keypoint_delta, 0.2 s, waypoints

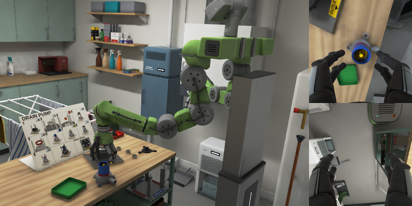R 308 549 1916, 0 100 0, -69 0 -73, 126, tips 18 -74 147, 18 74 147, -18 74 147, -18 -74 147. L -219 642 1256, 0 100 0, 85 0 -52, 76, tips 19 46 147, 18 -46 147, -18 -46 147, -18 46 146. Base. Camera 759, 1 26 96, 100 -5 0

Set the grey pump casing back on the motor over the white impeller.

R500500500500500500500500500 L500530500504500497496500503t500501500i500501500m500500500r500500500 B500501500
